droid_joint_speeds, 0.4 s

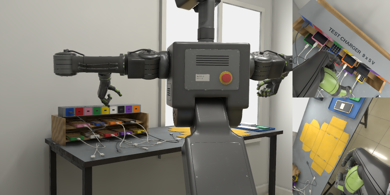R joints 118 78 -118 76 -50 76 -121, 471 -419 266, -3 91 -42, 55 -33 -77, 8, tips 17 30 107, 18 64 108, 6 44 74, -10 40 66, -21 39 59. L joints 115 91 -110 119 -98 69 -47, 440 371 220, 48 -64 -61, -12 -73 67, 48, tips 16 -4 124, 15 -90 126, 6 -44 74, -10 -40 66, -21 -39 59. Torso joints 422. Base. Camera -1055 302 303, 100 -7 -5, -7 -100 1

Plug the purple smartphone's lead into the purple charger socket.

[0.00, 0.00, 0.00, 0.00, 0.00, 0.00, 0.00, 0.91, 0.000, 0.000, 0.000, 0.000, 0.000, 0.000, 0.000, 0.000, 0.000, 0.000, 0.000, 0.000, 0.000, 0.000, 0.000, -0.14, -0.54, -0.16, 0.56, -0.70, 0.70, 2.12, 0.49, 0.000, 0.000, 0.000, 0.000, 0.000, 0.000, 0.000, 0.000, 0.000, 0.000, 0.000, 0.000, 0.000, 0.000, 0.000, -0.002, 0.000, 0.000, 0.000]
